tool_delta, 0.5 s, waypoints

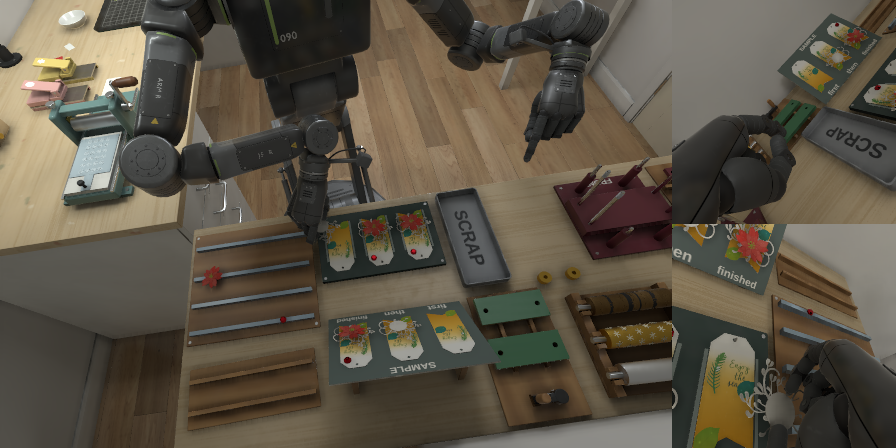R -103 702 399, 0 100 0, -32 0 -95, 20, tips 17 22 106, 18 69 108, 6 44 67, -10 41 60, -22 40 55. L 358 585 515, -9 96 -26, 29 28 92, 0, tips 33 -78 94, 29 -110 122, 6 -40 64, -10 -38 59, -22 -38 55. Base. Camera 747, -8 86 50, 100 9 0

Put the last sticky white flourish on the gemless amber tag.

R532487523500500500498t500501499i500497499m500500500r501500499l500500500 L500500501500500500500t500500500i500500500m500500500r500500500l500500500 B500500500
